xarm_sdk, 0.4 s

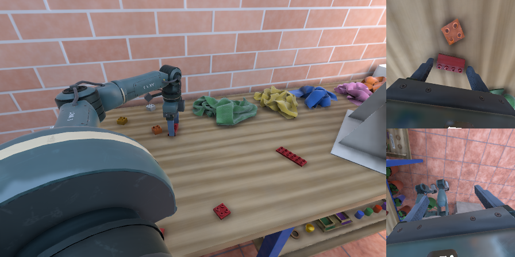R 330 -301 278, 0 0 -100, 0 -100 0, 110. L 390 623 25, 0 0 -100, 68 73 0, 80. Base. Head 54 34. Camera 81 71 446, 49 67 -57, 81 -59 0
right.set_servo_cartesian([329.9, -301.2, 277.8, -180.0, 0.0, -0.1])
right.set_gripper_position(850)
left.set_servo_cartesian([390.1, 623.3, 25.1, 180.0, 0.3, 137.0])
left.set_gripper_position(616)
base.move(0.0, 0.0, 0.0)
head.move(53.9, 34.4)

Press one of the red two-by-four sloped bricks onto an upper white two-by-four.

right.set_servo_cartesian([329.8, -301.2, 277.8, -180.0, 0.0, -0.1])
left.set_servo_cartesian([390.1, 623.2, 19.4, 180.0, -0.1, 137.0])
left.set_gripper_position(307)
base.move(-0.1, 0.0, 0.0)
